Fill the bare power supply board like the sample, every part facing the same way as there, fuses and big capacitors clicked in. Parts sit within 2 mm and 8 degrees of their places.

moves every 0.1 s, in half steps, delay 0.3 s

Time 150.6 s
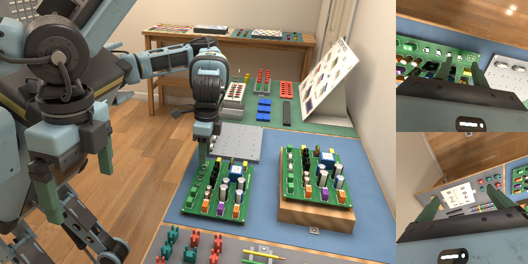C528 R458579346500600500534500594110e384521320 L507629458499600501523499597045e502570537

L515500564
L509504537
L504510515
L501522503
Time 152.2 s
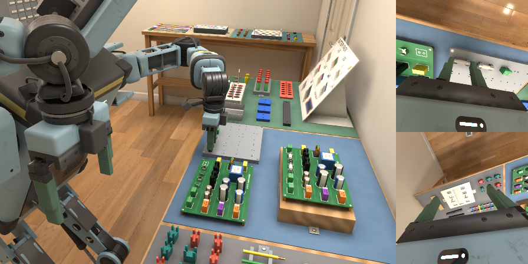C528 R458579346500600500534500594110e384521320 L512636481499600501523499597038e490576554

hold
L500498500
L500496500
L501490498
L500482500
L499474493
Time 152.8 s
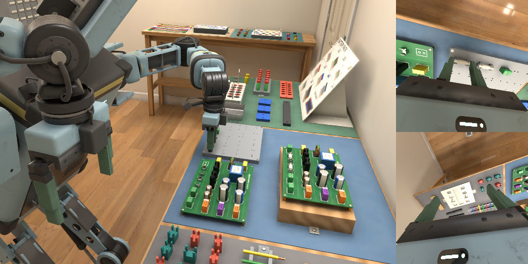C528 R458579346499600500534500594110e384521320 L512636481499600501523499597037e490576554

L495466482
L491470463
L486482439e536476450
L483494417
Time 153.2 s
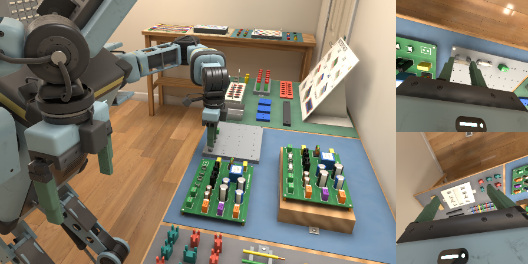C528 R458579346500600500534500594110e384521320 L512630479499600501523499597037e491574553

L481498408
L480500405
L480500405
L480502405e535488408
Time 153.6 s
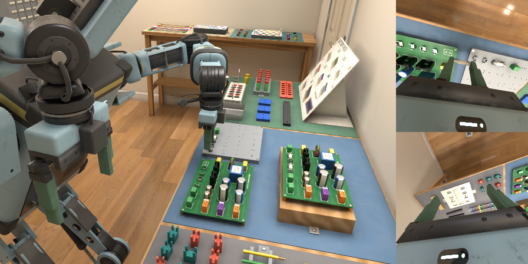C528 R458579346499600500534500594110e384521320 L508628463499600502523498597037e501570539

L479502407
L483506422
L487514441
L493516466
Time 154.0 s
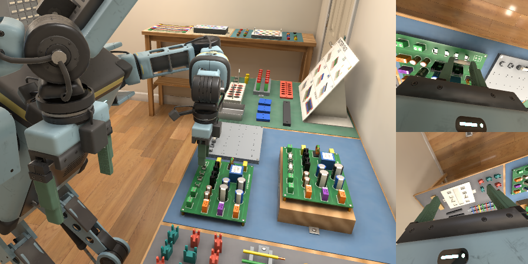C528 R458579346500600500534500594110e384521320 L503628442499600502523498597037e509568518

L498514486
L499510497
hold
hold
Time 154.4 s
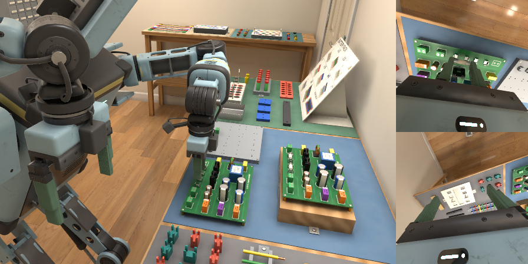C528 R458579346499600500534500594110e384521320 L502631433499600501523499597037e511569509

hold
L500506500
L500512500
L500514500
L500514500
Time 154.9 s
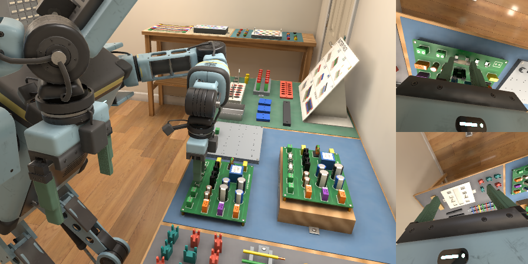C528 R458579346500600500534500594110e384521320 L502632433499600501523499597037e511570509

L500514500
L500514500
L500514500
hold
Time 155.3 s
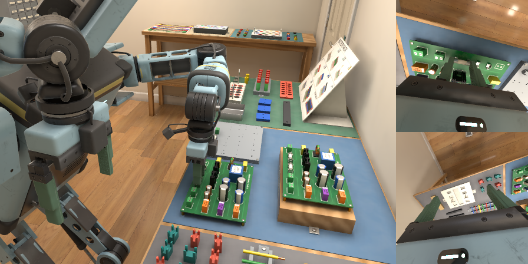C528 R458579346500600500534500594110e384521320 L501635433499600501523499597037e512571509

hold
hold
L500504500
L500498500500500500510
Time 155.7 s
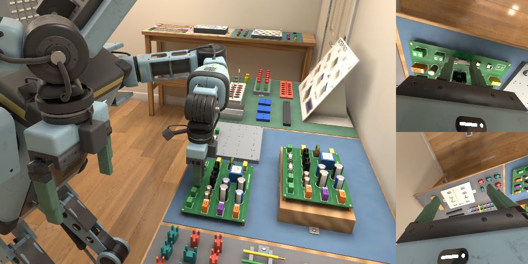C528 R458579346500600500534500594110e384521320 L501635433500600501523499597037e512572509

L500498500500500500506
hold
hold
L500498500
L502492501
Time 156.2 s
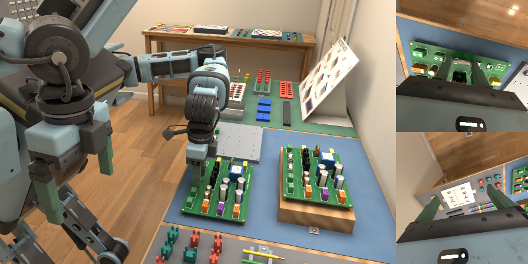C528 R458579346499600500534500594110e384521320 L501635433500600501524499597043e512572509

L502486501e498486504
L500488500
L500494500
hold
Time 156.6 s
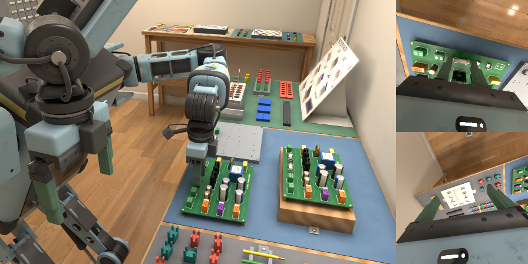C528 R458579346500600500534500594110e384521320 L502633433500600501523499597043e511571509

hold
L500500500500500500492
hold
hold
L500500500500500500492
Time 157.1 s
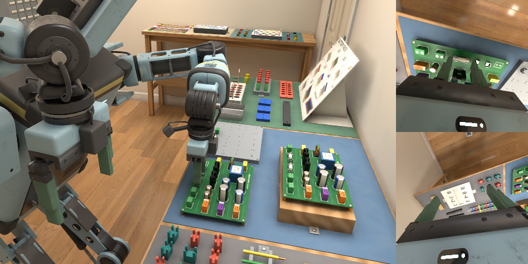C528 R458579346499600500534500594110e384521320 L502633433500600501523499597042e511570509

hold
L500500500500500500492
hold
L500500500500500500495
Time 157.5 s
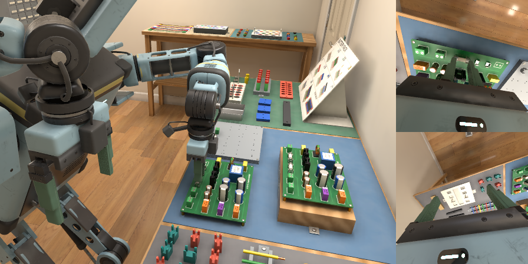C528 R458579346499600500534500594110e384521320 L502633433500600501523499597027e511570509

hold
hold
L500502500
L500512500
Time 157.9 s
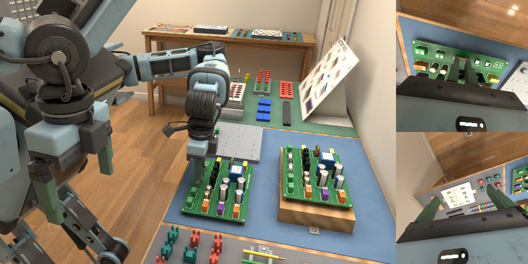C528 R458579346500600500534500594110e384521320 L502633433500600501523499597014e511570509

L500522500
L500528500
L500530500
L500532500
L500530500
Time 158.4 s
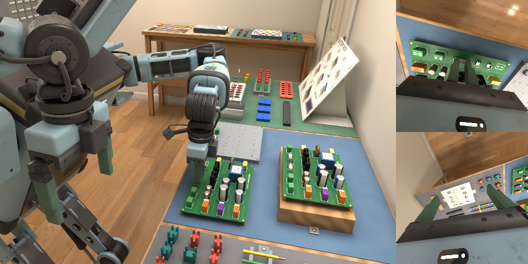C528 R457579346500600500534500594110e384521320 L502635433500600501523499597014e511571509

L500520500
L500508500
L500506500
hold
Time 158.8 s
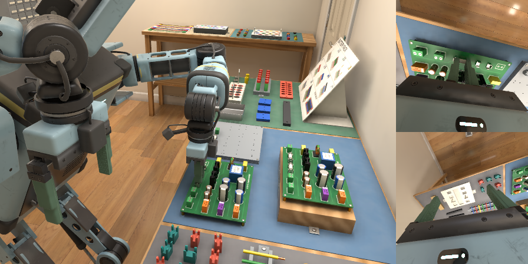C528 R457579346500600500534500594110e384521320 L502635433500600501523499597014e511571509

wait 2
L500502500
L500498500
L500492500
L499486502
L501480512
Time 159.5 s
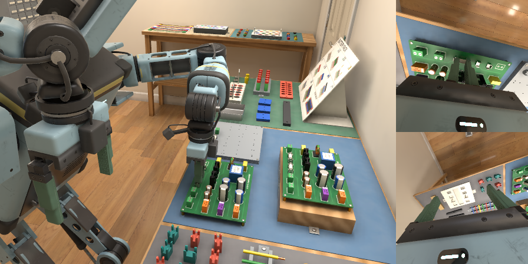C528 R458579346500600500534500594110e384521320 L502635433499600501523499597014e511571509

L505478527500500500531
L512484551e489488554
L517492574e482496578
L521498589e474504591
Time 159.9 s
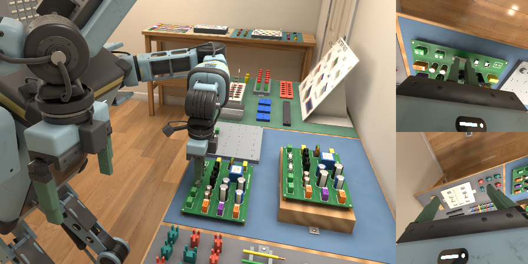C528 R458579345500600500534500594110e384521320 L502631435500600501523499597014e511570512

L522500596e464508598
L523500598e458508593
L521500598e452510590
L521500598e447514588
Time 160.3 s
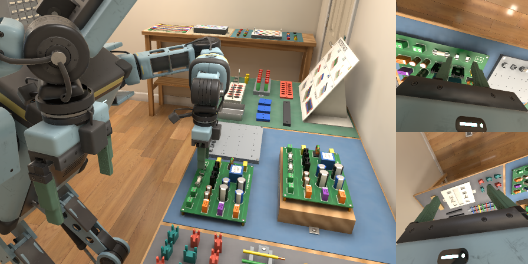C528 R458579346500600500534500594110e384521320 L505630449500600501523499597045e507569526

L521500599e441514581
L521500598e437512575
L521500593
L517500578
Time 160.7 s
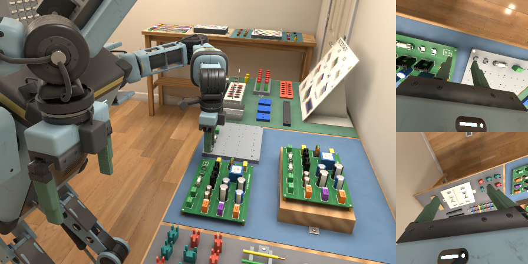C528 R458579346500600500534500594110e384521320 L511630474499600501523499597045e493573551

L515500559
L508504535
L504508515
L500518504
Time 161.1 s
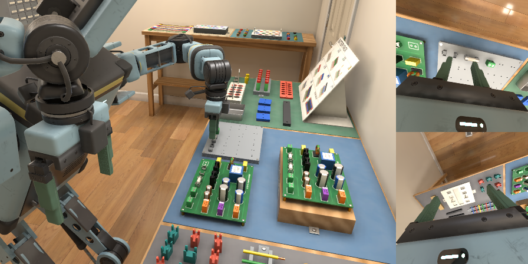C528 R458579346500600500534500594110e384521320 L515629492499600501524500597045e481576562

L500528500
L500528500
L500520500
L500510500
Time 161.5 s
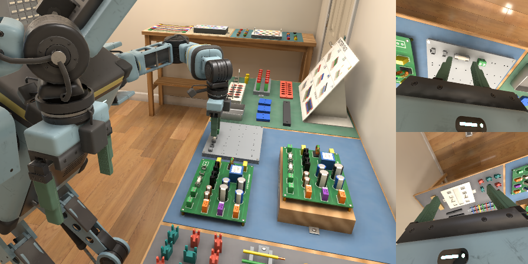C528 R458579346500600500534500594110e384521320 L515632496499600501523499597045e480577563

hold
hold
L500500500500500500492
hold
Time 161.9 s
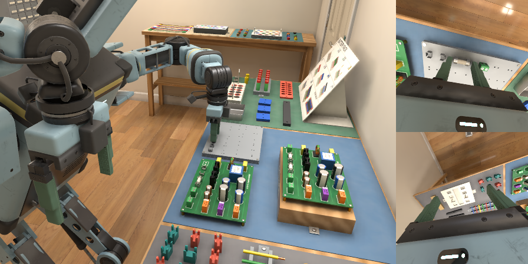C528 R458579346500600500534500594110e384521320 L516636496499600501523499597045e480578563

hold
L500500500500500500492
hold
hold
hold
